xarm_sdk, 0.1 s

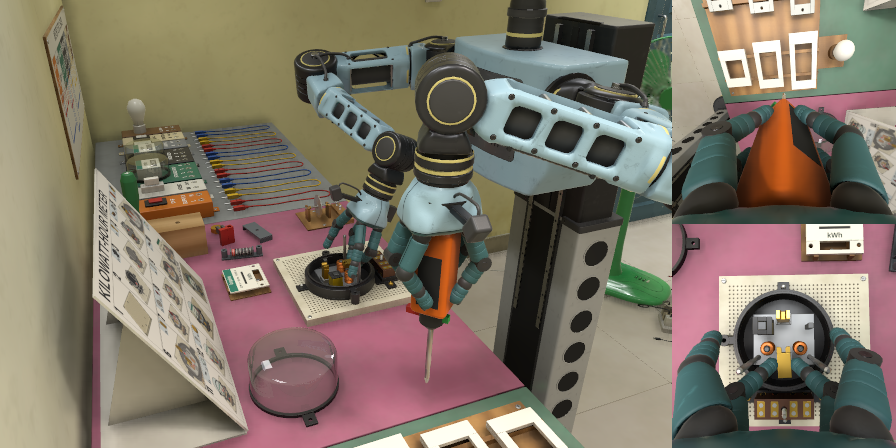R 380 -18 67, 44 1 -90, 1 -100 -1, 112, tips 18 -72 129, 19 57 134, -19 15 131, -19 -14 131. L 432 394 258, 0 0 -100, 100 -9 0, 19, tips 19 17 130, 19 -18 130, -19 -17 130, -19 17 130. Base. Camera 718 868 612, -30 -84 -45, -94 34 -1
right.set_servo_cartesian([379.6, -18.0, 67.1, -179.6, -26.4, 0.2])
right.set_gripper_position(850)
right.move_thumb(18.4, -71.6, 128.6)
right.move_index(18.6, 56.8, 133.9)
right.move_middle(-18.6, 14.8, 131.4)
right.move_ring(-18.6, -14.4, 131.2)
left.set_servo_cartesian([431.8, 393.5, 257.9, 179.8, -0.1, 85.1])
left.set_gripper_position(147)
left.move_thumb(18.9, 17.5, 130.3)
left.move_index(18.6, -18.0, 130.2)
left.move_middle(-18.6, -16.9, 130.4)
left.move_ring(-18.6, 16.7, 130.4)
base.move(0.0, 0.0, 0.0)

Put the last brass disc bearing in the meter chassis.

right.set_servo_cartesian([379.9, -18.3, 73.6, -179.6, -26.4, 0.2])
right.move_thumb(18.4, -71.8, 128.5)
right.move_index(18.6, 56.4, 134.0)
right.move_middle(-18.6, 11.1, 130.4)
right.move_ring(-18.6, -10.6, 130.1)
left.set_servo_cartesian([431.5, 393.1, 259.1, 179.8, -0.1, 85.1])
left.set_gripper_position(35)
left.move_thumb(17.5, -9.9, 115.9)
left.move_index(20.6, 25.0, 98.2)
left.move_middle(-16.6, 25.1, 99.4)
left.move_ring(-16.6, -26.2, 98.4)
base.move(0.1, 0.1, 0.0)
